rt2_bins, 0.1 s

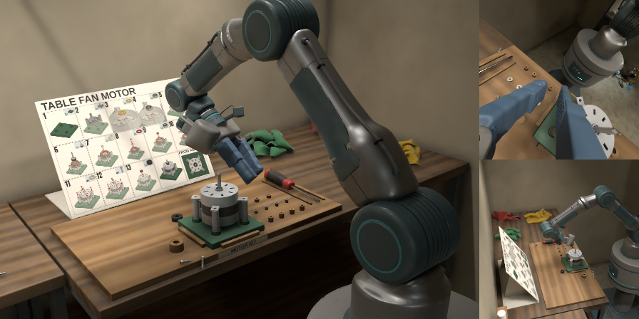R 486 -25 120, -69 -24 -68, -44 89 13, 23. Base. Camera -441 611 579, 78 -51 -35, -56 -83 -2

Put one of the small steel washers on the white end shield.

0 131 124 115 125 139 113 191 128 128 128
